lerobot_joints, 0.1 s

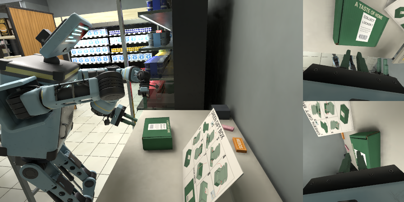R joints 118 10 -125 129 -146 104 49, 446 -84 172, 85 -18 -49, -48 10 -87, 20. L joints 103 33 -87 84 -74 73 -143, 535 97 185, -9 -43 -90, -17 -88 44, 20. Torso joints 466. Base. Camera 435 -924 604, 13 93 -35, 98 -17 -7
{"right_j1.pos": 118.2, "right_j2.pos": 9.8, "right_j3.pos": -124.9, "right_j4.pos": 128.6, "right_j5.pos": -146.3, "right_j6.pos": 103.7, "right_j7.pos": 49.2, "right_grip.pos": 18, "left_j1.pos": 103.0, "left_j2.pos": 32.6, "left_j3.pos": -86.7, "left_j4.pos": 83.8, "left_j5.pos": -74.1, "left_j6.pos": 73.5, "left_j7.pos": -143.2, "left_grip.pos": 18, "t1.pos": 465.7, "forward.pos": 0.0, "left.pos": 0.0, "turn_left.pos": 0.0}

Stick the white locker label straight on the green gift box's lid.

{"done": true}
